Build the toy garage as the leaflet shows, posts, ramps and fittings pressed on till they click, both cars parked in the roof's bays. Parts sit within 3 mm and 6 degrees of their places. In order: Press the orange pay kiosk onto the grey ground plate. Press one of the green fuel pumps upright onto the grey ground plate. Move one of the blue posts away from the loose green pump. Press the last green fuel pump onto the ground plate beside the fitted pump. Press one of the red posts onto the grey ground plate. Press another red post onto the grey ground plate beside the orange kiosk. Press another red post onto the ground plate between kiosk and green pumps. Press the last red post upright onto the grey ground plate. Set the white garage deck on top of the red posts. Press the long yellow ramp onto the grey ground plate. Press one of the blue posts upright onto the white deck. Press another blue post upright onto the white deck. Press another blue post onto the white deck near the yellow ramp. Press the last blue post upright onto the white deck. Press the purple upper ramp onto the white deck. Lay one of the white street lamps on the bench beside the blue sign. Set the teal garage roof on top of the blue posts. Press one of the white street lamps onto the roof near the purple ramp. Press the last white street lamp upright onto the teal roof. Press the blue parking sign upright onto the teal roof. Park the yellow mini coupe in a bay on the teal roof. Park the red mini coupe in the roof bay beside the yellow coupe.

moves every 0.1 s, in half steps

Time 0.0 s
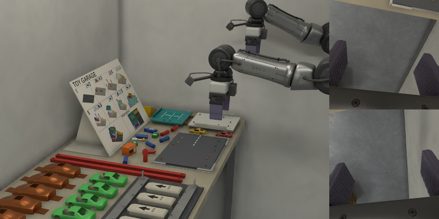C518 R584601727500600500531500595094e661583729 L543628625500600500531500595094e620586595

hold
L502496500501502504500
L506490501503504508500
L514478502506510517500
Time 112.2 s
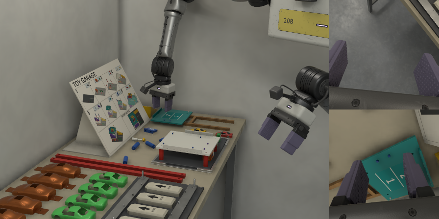C518 R496663744501600507416497555050e517540763 L570619541447582479463500593094e652626588

R476506626520456486500
R472506615518460488500
R465506600517468492500
R458504577513478496500
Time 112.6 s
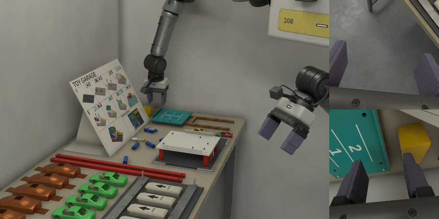C518 R490664770506597522404499528050e516542762 L570619541447582479463500593094e652626588

R455502555506488497500
R461500536
R473500519
R487500508
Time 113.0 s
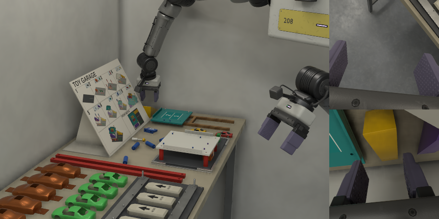C518 R483664779506597524403500524050e514545759 L569619541447582479463500593094e652626588

hold
hold
hold
hold
R500510500
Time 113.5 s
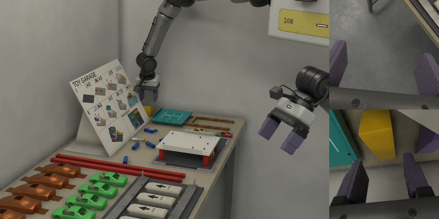C518 R482664779506597525403500523050e514546759 L570619541447582479463500593094e652626588

R500520500
R502532498
R502540498
R500540498
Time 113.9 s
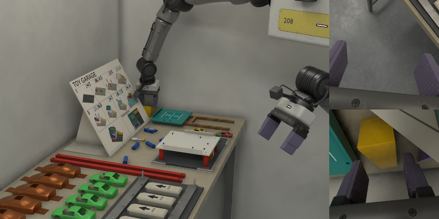C518 R482669779506597524403500523050e511552756 L570619541447582479463500593094e652626588

R500532498
R500522500
R500512502
hold
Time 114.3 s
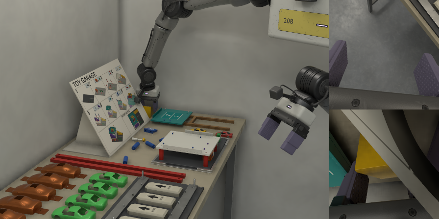C518 R482676779506597524403500523050e511557753 L570619541447582479463500593094e652626588

hold
R500500500502500500460
R500500500502500500460
R500500498500500500460
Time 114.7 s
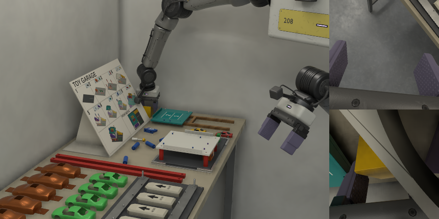C518 R482676779506597525403500523050e510557753 L570619541447582479463500593094e652626588

R500500500
R500500502500500500460
R500500500500500500490
R500500500500500500490
R500500500500500500490
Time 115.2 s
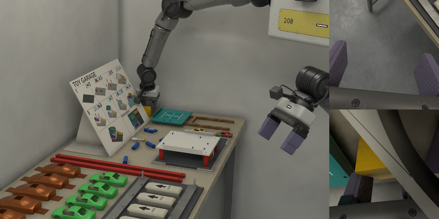C518 R482676779506597525403500523037e510557753 L570619541447582479463500593094e652626588

hold
hold
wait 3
R500492500
R502482500
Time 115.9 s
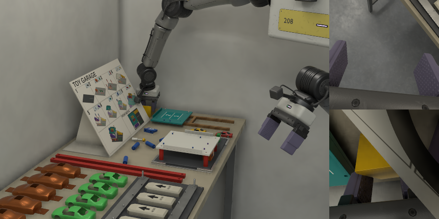C518 R482675779506597525403500523037e510556753 L570619541447582479463500593094e652626588

R506468499
R513462492
R528464485
R543472477
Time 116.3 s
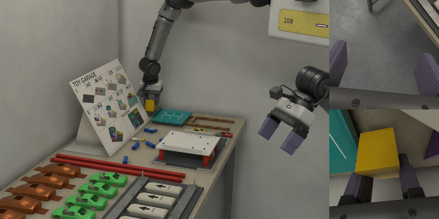C518 R487667777506597525403500523037e513548758 L569619541447582479463500593094e652626588

R556484471
R565496466
R569500464
R569500462
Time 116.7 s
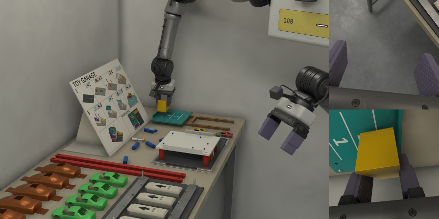C518 R501666769506597525403500523037e516542762 L570619541447582479463500593094e652626588

R563498460501500504500
R557496451507500509500
R544492437514500518500
R526488421521502529500
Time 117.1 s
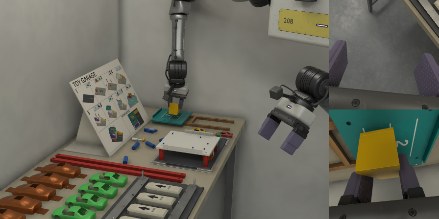C518 R512664757496594533403488523037e517541763 L570619541447582479463500593094e652626588

R510482403520502533500
R504476388516504530500
R502476383508504515500
R507478382499504496500
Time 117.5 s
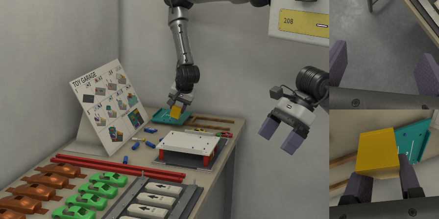C518 R513659732482589541407471523037e512548757 L570619541447582479463500593094e652626588

R509480380488504480500e472516464
R511482380483504474500e472510464
R508486388481504473500e474510465
R510492403483504476500
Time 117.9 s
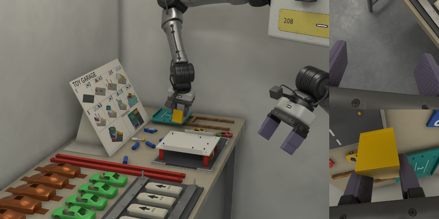C518 R515656710498595532405488528037e506552749 L569619541447582479463500593094e652626588

R507502426486504482500
R504512452489502489500
R503514478495502495500
R501512494
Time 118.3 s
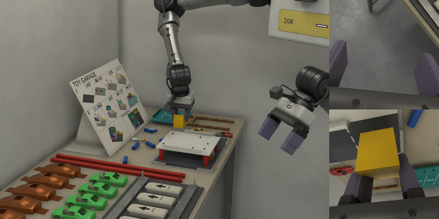C518 R516658698508597525405500530037e503555743 L570619541447582479463500593094e652626588

R500508500
hold
hold
R500502498
R500508496
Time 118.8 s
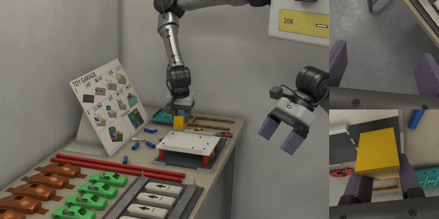C518 R516659698507597525405500530037e503556743 L570619541447582479463500593094e652626588

R500526498
R500542500
R500548500
R500546498
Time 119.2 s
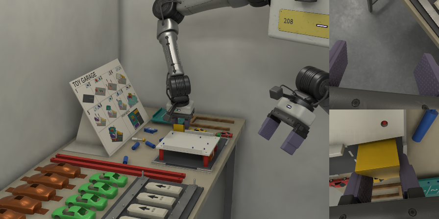C518 R516667697508597525405500530037e502560739 L570619541447582479463500593094e652626588

R499534496
R497518494
R497508496
R498506500
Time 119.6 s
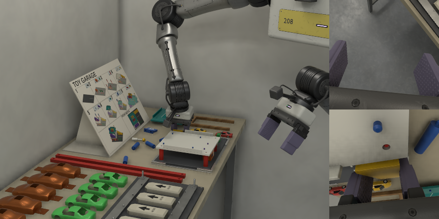C518 R516672696507597525405500530037e501564736 L570619541447582479463500593094e652626588

R500506500
R500508500
R502512502
R502518502
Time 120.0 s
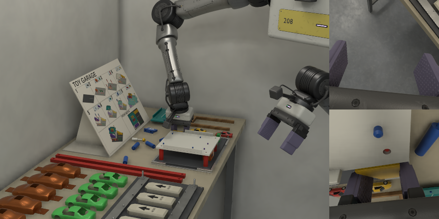C518 R516673696508597525405500530037e501565735 L569619541447582479463500593094e652626588

R501526504500500500500
R501532506
hold
R501530506
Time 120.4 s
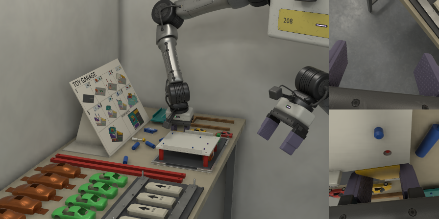C518 R516673696508597524405500530037e501565735 L569619542447582479463500593094e652626588

R501518504
R502506502
R502504502e495500491
hold
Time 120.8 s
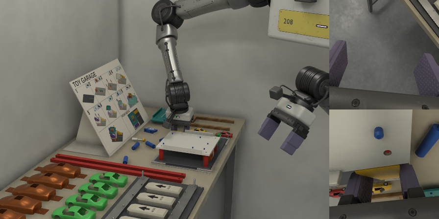C518 R516673696508597524405500530037e501565735 L569619541447582479463500593094e651627587

hold
hold
R500504502504500500510
hold
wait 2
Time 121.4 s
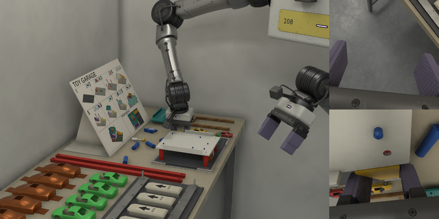C518 R516673696508597524405500530039e501565734 L569619541447582479463500593094e651627587

hold
hold
hold
hold
R500492500
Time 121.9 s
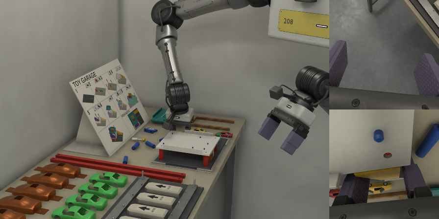C518 R516674696508596525405499530047e501565734 L570619541447582479463500593094e651627587

R500480500
R500462500
R498448500502502498500
R488442502509508495500
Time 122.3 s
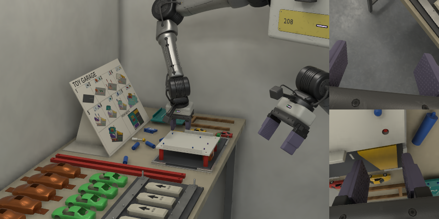C518 R516668696508596526405499531047e501560738 L570619541447582479463500593094e651627587

R475446503519516492481
R461458505532524488500
R451474506541532481500
R447490504541534477500
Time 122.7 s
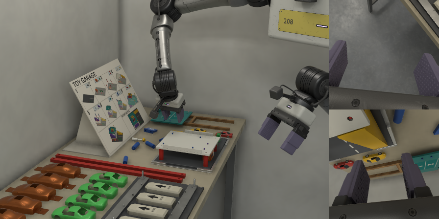C518 R508657698523587543412500547043e499558735 L570619541447582479463500593094e651627587

R451506502537532476500
R466526502529524481500
R478544499518516488500
R490554501509508495500e498536453
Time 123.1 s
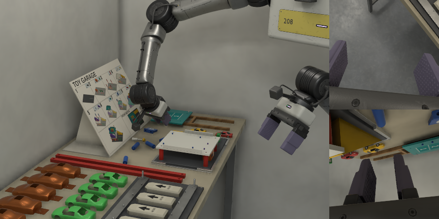C518 R499662698544572554422500563028e496566723 L570619541447582479463500593094e651627587

R498552502
R500538500
R500524500
R498512500
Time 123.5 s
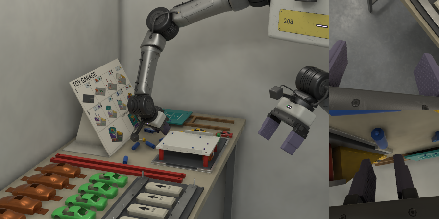C518 R499670698545571555423500564028e496571717 L570619541447582479463500593094e651626587

hold
hold
hold
R502508500
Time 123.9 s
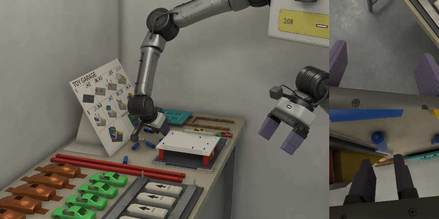C518 R499671698545571555423500564028e497571717 L570619541447582479463500593094e651626587

R504518502
R504528502
R504532502
R502524500
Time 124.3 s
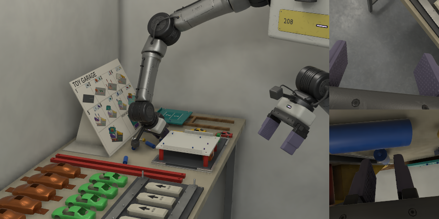C518 R500676698545571555423500564028e498575714 L570619541447582479463500593094e651626587

R500514500
hold
hold
R500500500500500498472
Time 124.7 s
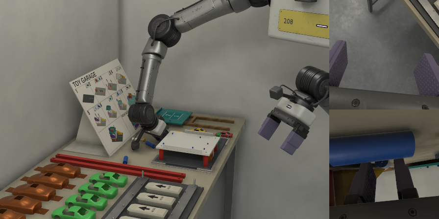C518 R500678698545571554423500564028e498577713 L570619541447582479463500593094e651626587

hold
hold
hold
hold
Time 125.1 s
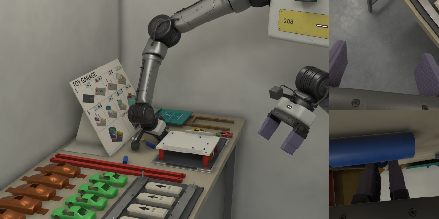C518 R500678698545570555423500564015e498577713 L570619541447582479463500593094e651626587

hold
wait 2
R500490500
R500480500
R500462500
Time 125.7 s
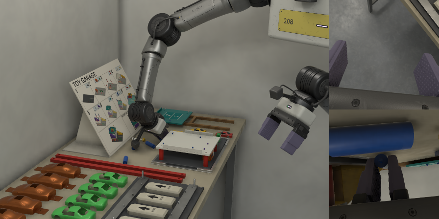C518 R500676698545570555423500564014e498575715 L570619541447582479463500593094e651626587

R500444500
R500428498498500502500
R503424492496502503500e491446539
R513436479487506510500e497446544
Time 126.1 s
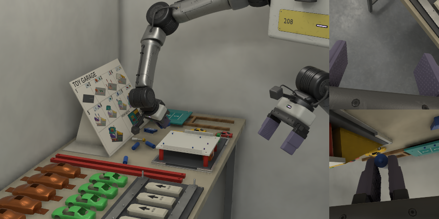C518 R500661698544572553423500564014e496565723 L570619541447582479463500593094e651626588

R521456462475508521500
R531476443466512532500
R539492428457516541500
R542500419452518548500
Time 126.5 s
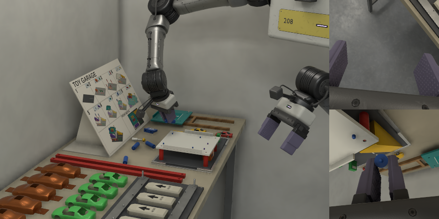C518 R506655686528591530429499570014e498558733 L569619541447582479463500593094e652626588

R543500415449518552500
R543500417453518553500
R540498420457516553500
R538496422459516553500
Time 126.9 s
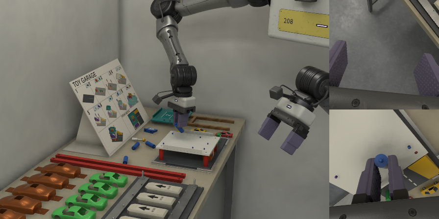C518 R515655668490599495439498579014e500562735 L570619541447582479463500593094e652626588

R538494424459516553500
R535496426463516554500e516584452
R535500430467516552500e522592438
R529506443472514545500e527584443
